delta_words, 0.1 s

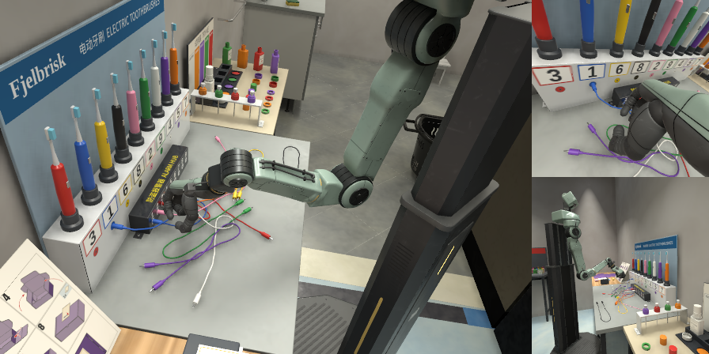R -155 717 713, -25 93 -26, -61 6 79, 12, tips 23 34 128, 23 78 131, 8 52 89, -13 48 79. Base. Camera 844, 7 60 80, 99 -11 0

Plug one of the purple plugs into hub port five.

R right 2 down 25 near 34 tipaway 1 ccw 8 tipleft 2 open 1t500500500i500500500m500500500r500500500 B500500500
